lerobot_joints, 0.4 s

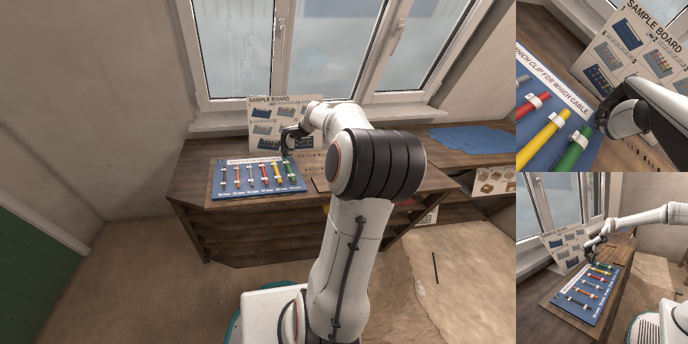R joints 14 17 93 12 46 -51, 705 -86 59, -2 1 -100, 98 18 -2, 0, tips 21 61 176, 30 84 178, 7 77 175, -14 57 94, -30 56 85. Torso joints 284. Base. Head -7 42. Camera 24 146 578, 74 -9 -67, -12 -99 0
{"j1.pos": 14.4, "j2.pos": 16.5, "j3.pos": 92.9, "j4.pos": 11.8, "j5.pos": 46.2, "j6.pos": -51.0, "grip.pos": 0, "thumb_x.pos": 21.3, "thumb_y.pos": 60.8, "thumb_z.pos": 175.8, "index_x.pos": 29.9, "index_y.pos": 84.0, "index_z.pos": 178.1, "middle_x.pos": 6.8, "middle_y.pos": 77.4, "middle_z.pos": 174.9, "ring_x.pos": -13.8, "ring_y.pos": 56.8, "ring_z.pos": 94.1, "little_x.pos": -30.3, "little_y.pos": 55.5, "little_z.pos": 84.7, "t1.pos": 284.2, "forward.pos": 0.0, "left.pos": 0.0, "turn_left.pos": 0.0, "pan.pos": -7.0, "tilt.pos": 42.0}

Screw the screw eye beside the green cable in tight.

{"j1.pos": 9.8, "j2.pos": 14.0, "j3.pos": 96.2, "j4.pos": -7.9, "j5.pos": 38.6, "j6.pos": -13.4, "grip.pos": 0, "thumb_x.pos": 23.3, "thumb_y.pos": 73.2, "thumb_z.pos": 171.2, "index_x.pos": 30.4, "index_y.pos": 84.6, "index_z.pos": 177.9, "middle_x.pos": 6.6, "middle_y.pos": 71.2, "middle_z.pos": 172.2, "ring_x.pos": -13.9, "ring_y.pos": 56.9, "ring_z.pos": 94.1, "little_x.pos": -29.5, "little_y.pos": 55.5, "little_z.pos": 84.3, "t1.pos": 284.2, "forward.pos": -0.1, "left.pos": 0.0, "turn_left.pos": 0.0, "pan.pos": -7.0, "tilt.pos": 41.9}
